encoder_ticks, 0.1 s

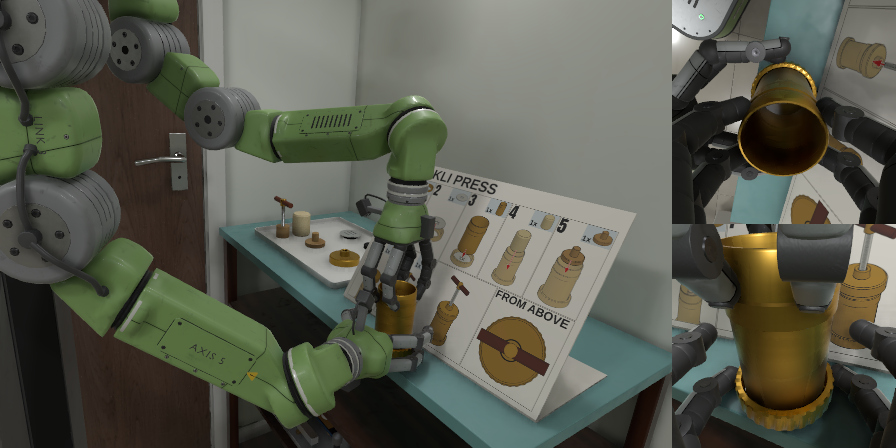R joints 3 -11 -2 70 -90 58 130, 462 -36 30, 70 69 -17, 70 -71 0, 92, tips 19 -54 147, 18 54 147, -18 42 147, -18 -42 148. L joints -31 -2 46 54 139 121 24, 464 -34 98, 0 0 -100, 83 56 0, 43, tips 20 29 146, 18 -30 146, -18 -30 146, -18 29 146. Torso joints 840. Base. Camera 219 -665 411, 21 93 -29, 98 -20 5
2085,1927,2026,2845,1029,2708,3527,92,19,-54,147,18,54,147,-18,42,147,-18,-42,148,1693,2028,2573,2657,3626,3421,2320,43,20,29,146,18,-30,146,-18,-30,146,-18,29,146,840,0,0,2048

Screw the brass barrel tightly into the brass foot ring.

2086,1929,2023,2846,1028,2709,3527,92,19,-54,147,18,54,147,-18,24,145,-18,-24,145,1693,2012,2619,2614,3638,3403,2006,28,19,-4,131,18,16,123,-18,16,123,-18,-16,123,840,0,0,2048
